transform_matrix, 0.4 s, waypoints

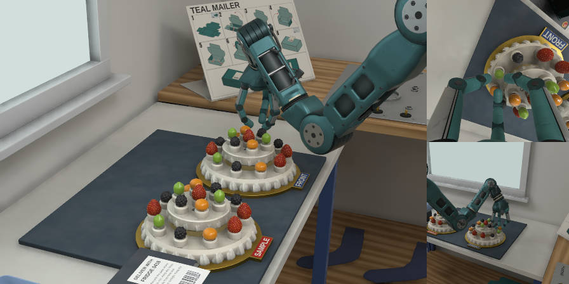R 501 -128 113, 1 0 -100, -25 97 -1, 27, tips 0 -22 152, 19 11 152, -19 11 152. Base. Camera -253 1100 684, 54 -74 -40, -81 -59 1
matrix: -0.969 -0.248 0.011 0.501 -0.248 0.969 -0.004 -0.128 -0.010 -0.006 -1.000 0.113; gripper: 0.027; thumb: 0.000 -0.022 0.152; index: 0.019 0.011 0.152; middle: -0.019 0.011 0.152
base: 0.000 0.000 0.000

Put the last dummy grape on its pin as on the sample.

matrix: -0.969 -0.245 0.000 0.575 -0.245 0.969 -0.004 -0.120 0.001 -0.004 -1.000 0.189; middle: -0.018 0.011 0.152
base: -0.001 0.000 0.000
